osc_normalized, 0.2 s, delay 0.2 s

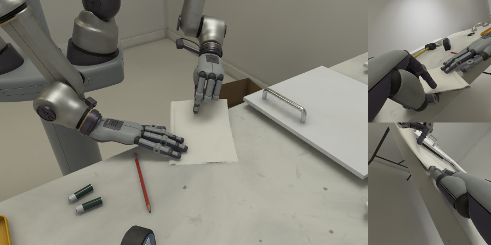R 425 274 691, 12 29 -95, 30 90 31, 33, tips 61 115 82, 33 158 105, 6 170 110, -22 162 105. L 345 432 773, 41 -31 -86, -90 2 -43, 0, tips 17 -38 137, 24 -64 138, 6 -37 99, -11 -30 88. Camera 1000 293 1222, -79 12 -60, 18 98 -4

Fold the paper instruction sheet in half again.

[0.000, 0.000, 0.000, 0.000, 0.000, 0.000, 0.65, 0.000, 0.000, 0.000, 0.000, -0.004, 0.006, 0.000, -0.006, 0.006, 0.000, 0.000, 0.000, 0.007, 0.000, 0.021, 0.007, 0.029, -0.005, 1.00, 0.001, -0.006, 0.000, 0.005, 0.019, 0.000, 0.000, 0.000, 0.000, 0.000, 0.000, 0.000]
